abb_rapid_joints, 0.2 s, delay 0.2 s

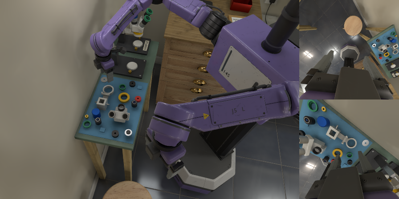R joints 121 68 45 95 -54 -88 44, 501 -420 154, -1 0 -100, 4 -100 0, 55. L joints 144 -1 24 63 18 -100 53, 576 113 405, 0 0 -100, 0 -100 0, 94. Torso joints 788. Camera 749 259 1012, -34 -44 -83, -85 53 6
T_ROB_R: MoveAbsJ [121.2,67.6,44.8,94.5,-53.6,-88.2,44.4], vmax, fine, tool0;
T_ROB_R: g_MoveTo 55.5;
T_ROB_L: MoveAbsJ [144.3,-0.8,23.8,63.1,17.8,-100.5,52.6], vmax, fine, tool0;
T_ROB_L: g_MoveTo 94.0;
Set_torso [788.1];

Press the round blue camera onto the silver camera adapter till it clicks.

T_ROB_R: MoveAbsJ [107.7,49.7,50.6,79.4,-50.0,-79.9,21.4], vmax, fine, tool0;
T_ROB_L: MoveAbsJ [144.3,-0.8,23.8,63.1,17.9,-100.6,52.7], vmax, fine, tool0;
